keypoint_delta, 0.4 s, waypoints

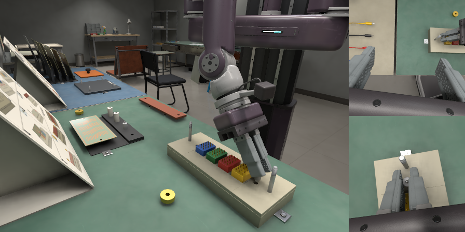R 169 252 338, 36 80 -49, -81 0 -59, 12. L 392 -27 262, -51 82 -28, -47 0 88, 94. Base. Camera 324, 1 39 92, 100 -2 0

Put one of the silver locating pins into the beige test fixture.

R500510501496501496505501503 L500500500 B500500501
